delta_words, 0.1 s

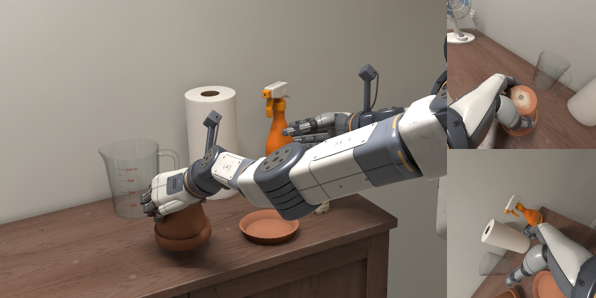R 110 544 1407, -97 18 15, 20 30 93, 96, tips 15 -12 123, 21 106 124, 4 106 125, -13 107 122, -28 104 102. L -118 629 1288, 7 71 70, 100 -3 -8, 72, tips 16 -4 125, 21 -89 126, 4 -94 125, -13 -93 122, -27 -86 110. Camera 1534, -2 38 92, 100 5 0

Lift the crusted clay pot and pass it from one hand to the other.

R left 11 up 1 near 6 tipnear 2 ccw 4 tipleft 2 L right 2 up 17 near 1 tipaway 7 tipright 6 close 15t501457492i499523498m501515499r501507500l500497500
